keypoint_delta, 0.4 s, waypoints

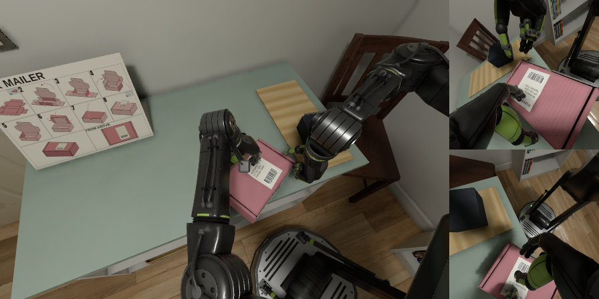R 197 520 261, -42 79 45, 64 61 -47, 33, tips 15 23 124, 23 71 125, 6 72 125, -10 41 64, -22 40 56. L 49 573 267, -18 97 -13, -88 -23 -42, 76, tips 15 -3 124, 23 -94 125, 7 -93 124, -10 -40 66, -21 -39 60. Base. Camera 1471, 0 87 49, 100 0 0

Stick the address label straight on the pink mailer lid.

R555484536491491508513511491t500491500i501509500m500509500r500500502l501500502 L498514501497495494487501491t500500500i501504500m496499503r500500500l500500500 B500500500
